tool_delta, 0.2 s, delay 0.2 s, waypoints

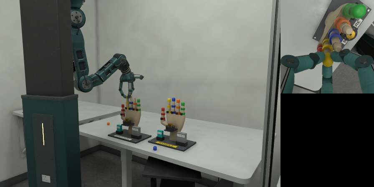R -81 212 1427, 0 100 -1, -62 -1 -79, 12, tips 0 -13 151, 13 7 151, -12 7 152. Base. Camera 459, 0 14 99, 100 0 0

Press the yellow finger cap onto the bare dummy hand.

R500500518500500500509t500525483i469483476m533481473 B500500500
